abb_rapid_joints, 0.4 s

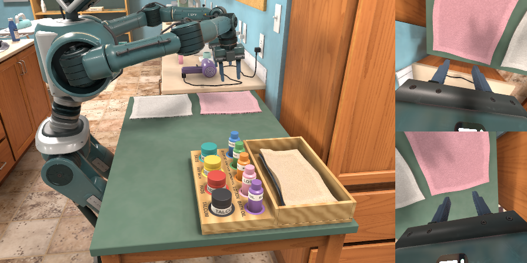R joints 102 8 -98 62 -80 85 -26, 573 -21 149, 11 4 -99, 98 -19 10, 52. L joints 103 26 -102 60 -75 83 -69, 612 184 149, 9 -9 -99, -98 19 -10, 53. Torso joints 374. Base. Camera 149 -1160 522, 22 87 -45, 97 -25 -2
T_ROB_R: MoveAbsJ [102.2,8.4,-98.5,62.0,-79.8,84.6,-26.0], vmax, fine, tool0;
T_ROB_R: g_MoveTo 51.6;
T_ROB_L: MoveAbsJ [103.0,26.0,-102.3,59.9,-75.2,83.5,-68.6], vmax, fine, tool0;
T_ROB_L: g_MoveTo 52.8;
Set_torso [373.9];
Set_base [0.0,0.0,0.0];

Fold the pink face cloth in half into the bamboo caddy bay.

T_ROB_R: MoveAbsJ [99.3,7.9,-99.2,60.2,-80.1,83.4,-26.8], vmax, fine, tool0;
T_ROB_L: MoveAbsJ [99.9,24.2,-102.6,56.6,-75.2,82.8,-70.6], vmax, fine, tool0;
Set_base [0.0,0.1,0.0];
